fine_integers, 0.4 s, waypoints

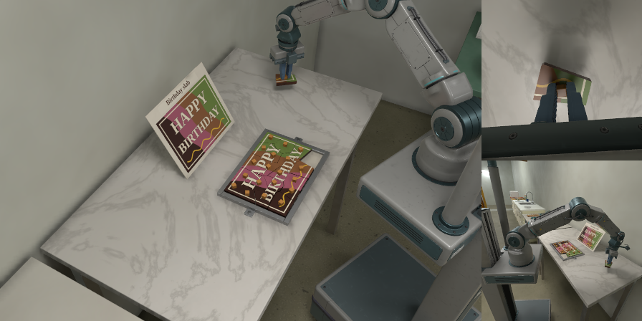R 691 30 71, 0 0 -100, -27 -96 0, 12. Base. Camera -326 1009 1124, 54 -41 -73, -61 -79 0
69129,2995,7061,-31125,4227,-42,1229,0,0,0

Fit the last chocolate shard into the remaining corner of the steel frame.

54185,10771,8045,-31355,-2176,28,1130,1,0,-1
